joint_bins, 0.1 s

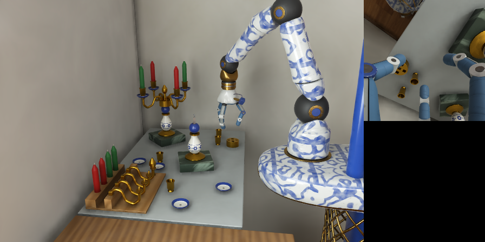R joints -8 12 -44 125 12 46 -54, 359 -183 948, 1 0 -100, 98 18 1, 69, tips 0 -43 147, 37 21 147, -37 21 147. Torso joints 512. Base. Camera 258 1178 1395, 21 -93 -30, -98 -21 -3

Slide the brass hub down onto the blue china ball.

139 141 124 126 146 123 118 125 128 128 128 128 128 128 128 128 128 128 128 128 128
